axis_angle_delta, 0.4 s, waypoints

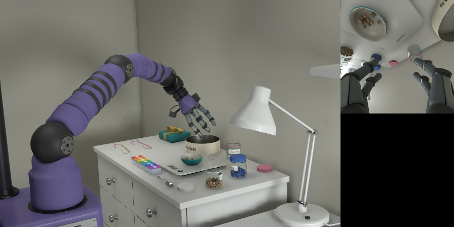R 718 252 963, 42 -44 -79, 73 68 1, 78, tips 19 -48 147, 18 45 147, -18 45 147, -18 -46 147. Camera -265 -1308 1426, 46 86 -21, 88 -48 -4

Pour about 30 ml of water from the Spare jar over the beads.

position: 7.1 1.5 -4.6; rotation: -0.40 -0.44 0.80 19.6; gripper: 7.4; thumb: 0.0 0.2 0.0; index: 0.0 0.1 0.0; middle: 0.0 0.1 0.0; ring: 0.0 0.0 0.0
